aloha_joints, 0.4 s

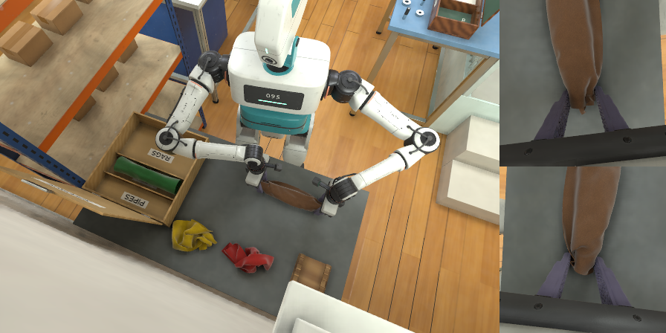R joints 75 20 -91 115 -107 83 15, 341 5 815, 3 14 -99, 98 -19 0, 44. L joints 75 64 -88 116 -94 78 -49, 389 251 816, -3 -13 -99, -98 19 0, 44. Torso joints 326. Base. Camera 771 64 1983, -39 -10 -91, -20 98 -2
[1.317, 1.113, -1.535, 2.024, -1.649, 1.359, -0.859, 0.35, 1.308, 0.358, -1.580, 2.006, -1.875, 1.446, 0.268, 0.35, 0.326, 0.000, 0.000, 0.000]

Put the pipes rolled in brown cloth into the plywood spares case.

[1.316, 1.113, -1.535, 2.023, -1.650, 1.359, -0.859, 0.27, 1.308, 0.358, -1.580, 2.006, -1.875, 1.446, 0.268, 0.27, 0.326, 0.000, 0.000, 0.000]
